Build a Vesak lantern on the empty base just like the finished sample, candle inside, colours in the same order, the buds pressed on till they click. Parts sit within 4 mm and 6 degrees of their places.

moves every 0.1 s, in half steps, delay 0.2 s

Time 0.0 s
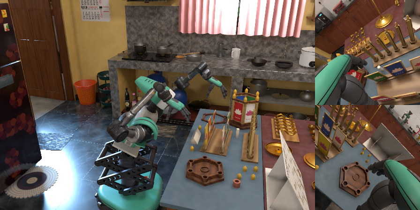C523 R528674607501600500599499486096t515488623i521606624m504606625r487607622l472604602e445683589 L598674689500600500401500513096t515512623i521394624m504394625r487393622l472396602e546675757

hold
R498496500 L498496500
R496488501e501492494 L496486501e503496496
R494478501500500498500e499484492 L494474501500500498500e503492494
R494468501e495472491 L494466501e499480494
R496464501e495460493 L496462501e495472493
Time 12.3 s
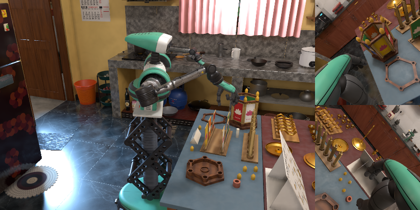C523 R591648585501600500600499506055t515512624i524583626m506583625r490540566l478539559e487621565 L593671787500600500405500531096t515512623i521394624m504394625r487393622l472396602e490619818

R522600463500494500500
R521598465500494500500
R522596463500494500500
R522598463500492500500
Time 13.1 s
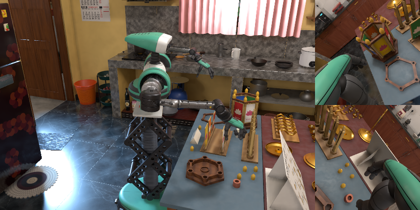C523 R601690569500600500599500515058t515510624i524583626m506583625r490540566l478539559e495631564 L593671787500600500405500531096t515512623i521394624m504394625r487393622l472396602e490619818

R514602476500496500500
R513602478498496500500
R511602483
R506600489
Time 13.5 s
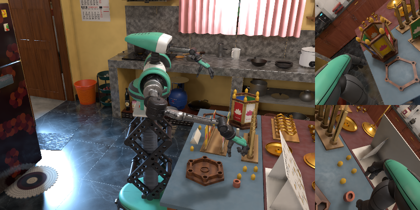C523 R604711563500600500598500520058t515510624i524583626m506583625r490540566l478539559e502642564 L593671787500600500405500531096t515512623i521394624m504394625r487393622l472396602e490619818

R503588492500498498500
R503574496
R502558498
R500542500
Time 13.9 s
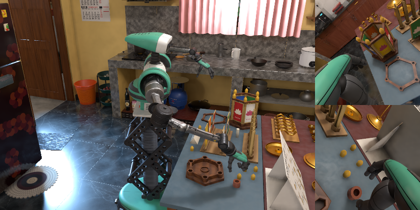C523 R606731560500600501598500522058t515510624i524583626m506583625r490540566l478539559e507653567 L593671787500600500405500531096t515512623i521394624m504394625r487393622l472396602e490619818

R500524500
R500510500
hold
hold
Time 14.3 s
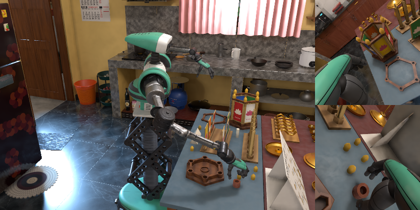C523 R606739560500600501598500522058t515510624i524583626m506583625r490540566l478539559e508657568 L593671787500600500405500531096t515512623i521394624m504394625r487393622l472396602e490619818

hold
hold
R503510494500502500500
R506520489500504500500
R505528491
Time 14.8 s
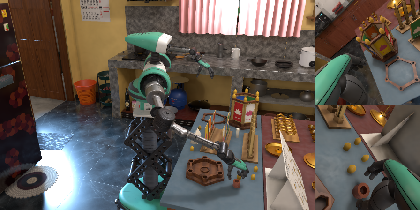C523 R606740560500600500598500521058t515510624i524583626m506583625r490540566l478539559e509657568 L593671787500600500405500531096t515512623i521394624m504394625r487393622l472396602e490619818

R505530495
R503528496
R500522498
hold
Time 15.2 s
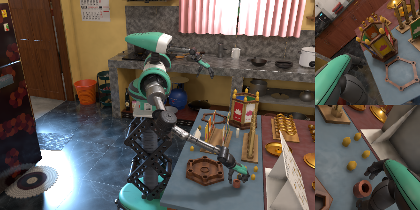C523 R607746558500600501598500520058t515510624i524583626m506583625r490540566l478539559e511662570 L593671787500600500405500531096t515512623i521394624m504394625r487393622l472396602e490619818

hold
hold
Rt502514500i498493500m498494501
hold
Ri498493500m498494500
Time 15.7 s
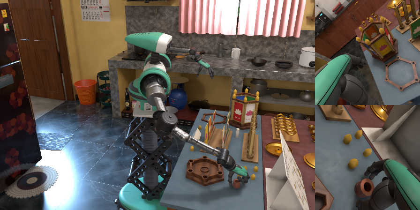C523 R607748558500600500598500520057t515511624i524583626m506583625r490540566l478539559e512663571 L593671787500600500405500531096t515512623i521394624m504394625r487393622l472396602e490619818

Rt501505500i499494500m500493500
Rt500502500i499494500m500493499
Ri499494500m500493499
Rt500503499i500493499
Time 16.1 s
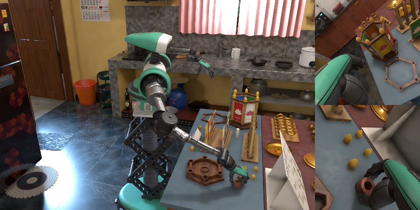C523 R607748558500600500598500520036t517524625i521575626m504574626r490540566l478539559e511663571 L593671787500600500405500531096t515512623i521394624m504394625r487393622l472396602e490619818

Rt500505499i500493499m500496499
Rt500506499m500495499
Rt500509498m500494499
Rt500510498
Rt500512498m501495499
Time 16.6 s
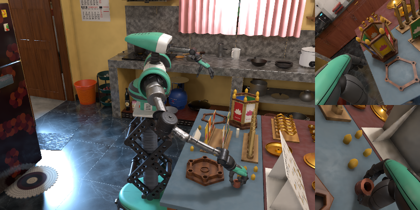C523 R607748558500600500598500520033t517522625i521571626m504569625r490540566l478539559e512663571 L593671787500600500405500531096t515512623i521394624m504394625r487393622l472396602e490619818

hold
R500490500
R498480500
R498476500500502500500
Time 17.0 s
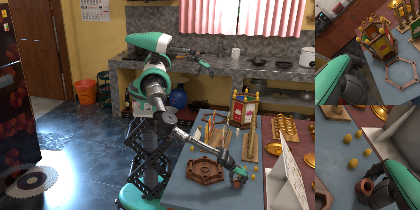C523 R607748558500600500598500520032t517523625i521571626m504569626r490540566l478539559e511663571 L593671787500600500405500531096t515512623i521394624m504394625r487393622l472396602e490619818

R500482502
R500488502
hold
hold
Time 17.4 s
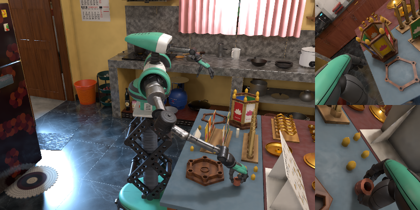C523 R607744558500600500598500519032t517523625i521571626m504569626r490540566l478539559e510660569 L593671787500600500405500531096t515512623i521394624m504394625r487393622l472396602e490619818

hold
R500484500
R498466502
R489450508500498500500
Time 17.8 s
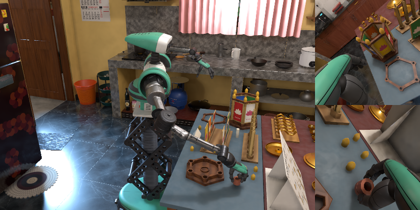C523 R607742558500600500598500519032t517523625i521571626m504569626r490540566l478539559e510659569 L593672787500600500405499531096t515512623i521394624m504394625r487393622l472396602e490619818

R473446520500494500500
R452456535500492500500
R434472551500490500500
R422488559502488500500
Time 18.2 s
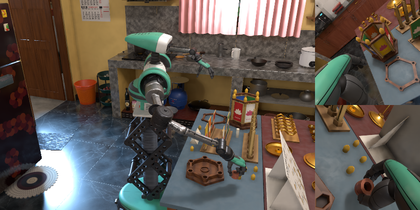C523 R601732562500600500597500522032t517523625i521571626m504569626r490540566l478539559e503649565 L593671787500600500405499531096t515512623i521394624m504394625r487393622l472396602e490619818

R420496561502486498500
R420498561502486500500
R420500561502486500500e469438503
R422502559500488500500e471452506
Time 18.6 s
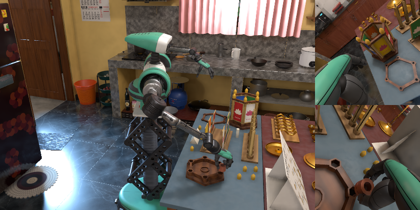C523 R585731575501600500595499531032t517523625i521571626m504569626r490540566l478539559e495632564 L593671787500600500405499531096t515512623i521394624m504394625r487393622l472396602e490619818

R431506554500490500500e479464505
R447514543502490500500
R461532529502492500500
R482536515
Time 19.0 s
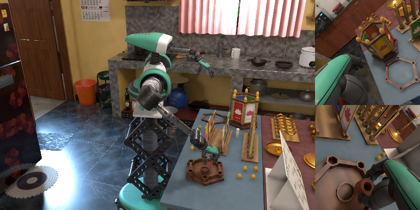C523 R570732585502600500592498539032t517523625i521571626m504569626r490540566l478539559e490625564 L593671787500600500405500531096t515512623i521394624m504394625r487393622l472396602e490619818

R495528507
R500516502
hold
hold
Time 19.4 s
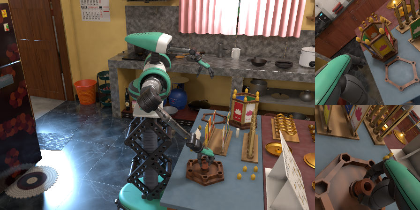C523 R568738588502600500591498541032t517523625i521571626m504569626r490540566l478539559e491628564 L593672787500600500405499531096t515512623i521394624m504394625r487393622l472396602e490619818

hold
hold
hold
R500498498
hold
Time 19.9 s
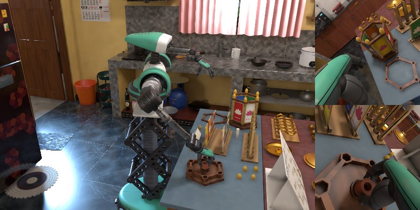C523 R568738588502600500591498541032t517523625i521571626m504569626r490540566l478539559e491628564 L593671787500600500405500531096t515512623i521394624m504394625r487393622l472396602e490619818

hold
hold
R502506500
R504512503
R504514503
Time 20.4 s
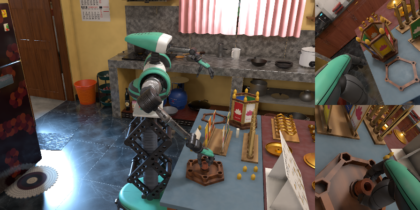C523 R568738587502600500591498541032t517523625i521571626m504569626r490540566l478539559e491629564 L593671787500600500405500531096t515512623i521394624m504394625r487393622l472396602e490619818

R502514500498498500500
R500514500496498501500
R498514502496500501500
hold
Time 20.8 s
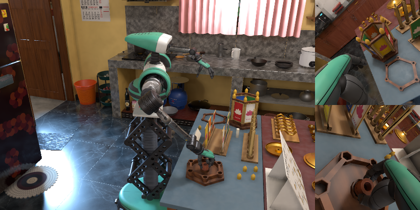C523 R568742588502600499591499541032t517523625i521571626m504568626r490540566l478539559e493631564 L593671787500600500405500531096t515512623i521394624m504394625r487393622l472396602e490619818

hold
hold
Rt499502500i500496500m500500499
Rt500501500i500499500m500500499
R500502500t500499500i500501500m500501500e508496499
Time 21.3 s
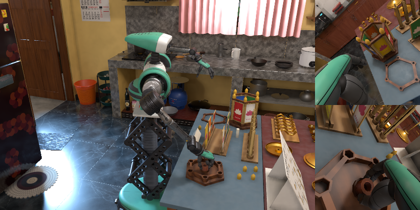C523 R568743588501600498591500541032t517523625i521571626m504569626r490540566l478539559e494631564 L593671787500600500405500531096t515512623i521394624m504394625r487393622l472396602e490619818

hold
Rt500499500i500502500m500502501
Rt500498500i500503500m500503501
Rt500495500i500505500m500507500
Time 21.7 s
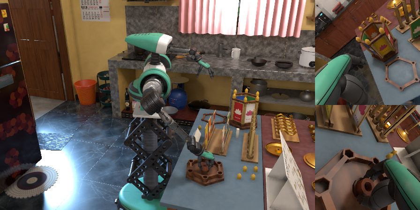C523 R568743588501600498591500541036t517521625i522573626m504570626r490540566l478539559e495631564 L593672787500600500405499531096t515512623i521394624m504394625r487393622l472396602e490620818

R500500500t499491499i501509499m501514499
Rt499493499i501506499m502514499
Ri502503499m502508499
Rm501500500
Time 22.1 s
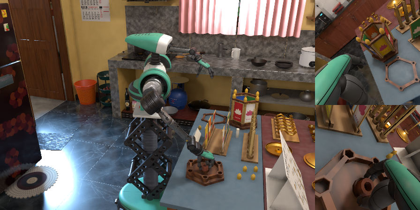C523 R568743588501600498591500541051t516514625i522580626m505580625r490540566l478539559e495631564 L593671787500600500405500531096t515512623i521394624m504394625r487393622l472396602e490620818

Ri501500500m500497500
hold
Rm500498500
hold
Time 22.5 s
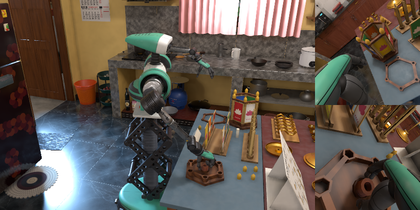C523 R568743588501600498591500541055t516512624i524581625m506582625r490540566l478539559e495631564 L593671787500600500405500531096t515512623i521394624m504394625r487393622l472396602e490620818

hold
R500486500
R500474500
R500472500
R500478502
R500486500
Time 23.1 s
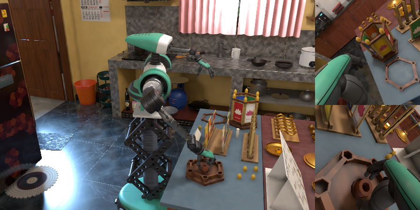C523 R568740588501600498591500541054t516512624i524581625m506581625r490540566l478539559e494627564 L593671787500600500405500531096t515512623i521394624m504394625r487393622l472396602e490620818

hold
hold
hold
hold
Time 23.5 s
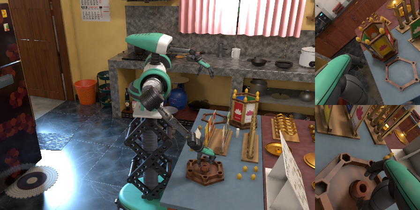C523 R568738588501600498591500541054t516512624i524581625m506581625r490540566l478539559e493626564 L593671787500600500405500531096t515512623i521394624m504394625r487393622l472396602e490620818

R502498500e492506497
Re486512498
Re484512498
Re484516500
hold
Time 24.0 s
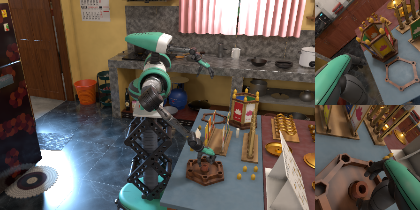C523 R568737588501600498591500541054t516512624i524581625m506581625r490540566l478539559e491628564 L593672787500600500405500531096t515512623i521394624m504394625r487393622l472396602e490619818

Re486512500
hold
Re486514500
hold
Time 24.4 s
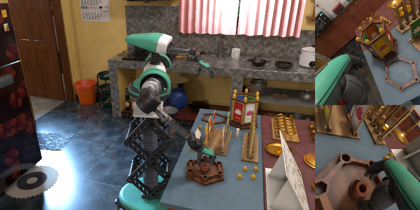C523 R569737588501600498591500541054t516512624i524581625m506581625r490540566l478539559e489630564 L593671787500600500405500531096t515512623i521394624m504394625r487393622l472396602e490619818

Re488514500
Re488514500
Re486514500
Re484514502
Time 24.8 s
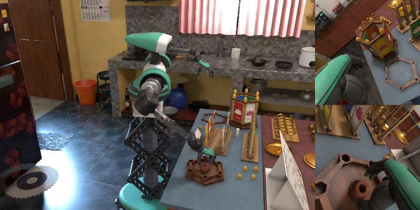C523 R568738588501600498591500541054t516512624i524581625m506581625r490540566l478539559e486633564 L593671787500600500405500531096t515512623i521394624m504394625r487393622l472396602e490619818

hold
Re486516502 Le500502500
R502496500e484516502
Re490512501
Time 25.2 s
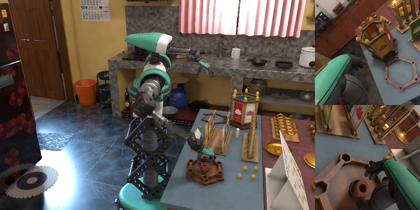C523 R568738588501600498591500541054t516512624i524581625m506581625r490540566l478539559e483636564 L593672787500600500405499531096t515512623i521394624m504394625r487393622l472396602e490620818

hold
hold
hold
R502480500t499502500i500498500m500499500
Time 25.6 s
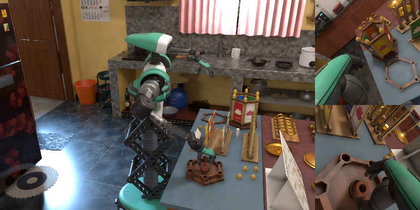C523 R568737588501600498591500541054t516512624i524581625m506581625r490540566l478539559e482638565 L593671787500600500405500531096t515512623i521394624m504394625r487393622l472396602e490620818

R502458500t499505500i500495500m500495500
R502438502498498498500
R505424507t500505500i500495500m500495500e462496511
R514410516500498500500t500504500i500496500m500496500e464500511
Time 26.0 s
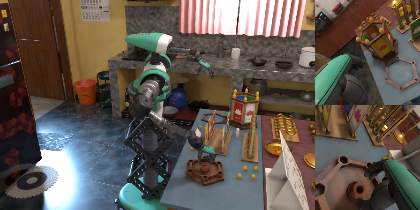C523 R569732588501600498591500541048t515515624i524578625m506578625r490540566l478539559e477636566 L593671787500600500405499531096t515512623i521394624m504394625r487393622l472396602e490620818

R524404530t501500500i500500501m500500501
R534416545500496502500t501505500i500498500m500498500r500500499
R548426560500494502500t500501500i500499500m500499500
R558446575502492502500t500505499i500496499m500497499
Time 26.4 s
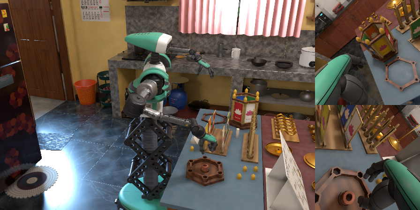C523 R572713592502600497591499542042t515518624i524575626m506575626r490540566l478539559e473636567 L593672787500600500405500531096t515512623i521394624m504394625r487393622l472396602e490619818

R562466584502492500500t500511498i499493499m500493498r500501498l500501498
R566482587500492500500t500499500i500501500m501500500r500500501l501500500
R566492589500492500500t500496501i500503501m500502501r500500501
R566498589502492500500l500500501
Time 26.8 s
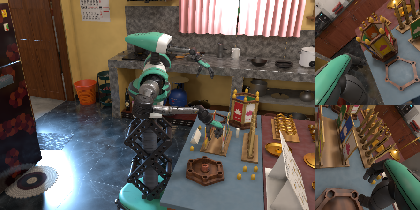C523 R584703609501600498588500547028t515526623i523569625m506570624r490540565l478540558e490637564 L593671787500600500405500531096t515512623i521394624m504394625r487393622l472396602e490619818

R566500589502492500500i500501500l500500501
R566500589500492498500e609500518
R566498589500492498500
R566498589500492498500
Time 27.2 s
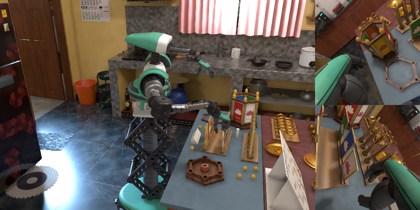C523 R598702628500600499585500552038t515520624i524573625m506573625r490540566l479539559e514638566 L593671787500600500405499531096t515512623i521394624m504394625r487393622l472396602e490619818

R566500589500492500500
R566500589500492500500
R566498589502492498500
R566498589502492498500e583500565
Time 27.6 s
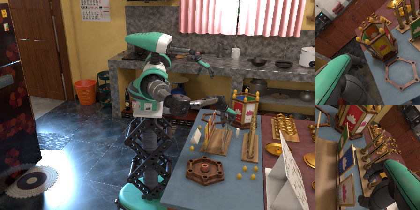C523 R612702647500600498582501557038t515520624i524573625m506573625r490540566l479539560e536639576 L593671787500600500405499531096t515512623i521394624m504394625r487393622l472396602e490619818

R566500587500492498500
R566504587500492498500
R566512587502492498500
R565528582502494498500
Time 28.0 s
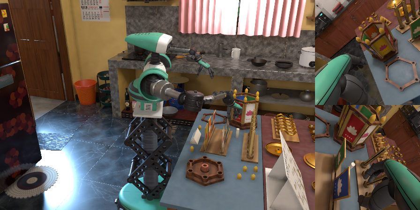C523 R625702666500600499578501562038t515520624i524573625m506573625r490540566l479539560e553640592 L593671787500600500405499531096t515512623i521394624m504394625r487393622l472396602e490619818

R558548573500494498500
R546568557500494498500e533534578
R534582541
R519582521
